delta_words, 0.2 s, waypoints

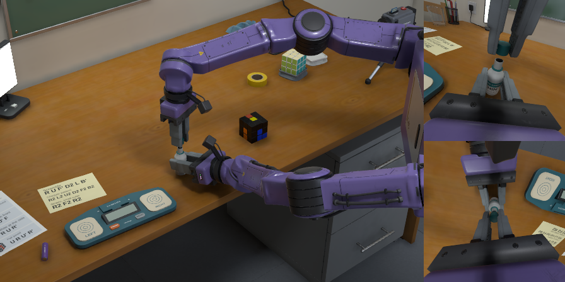R -86 1026 1472, 0 100 0, -50 0 -87, 19. L -89 1098 1475, -79 23 57, 58 0 81, 30. Camera 1134, 0 57 82, 100 0 0

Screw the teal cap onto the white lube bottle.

R right 0 close 19 L right 0 tipaway 0 close 10
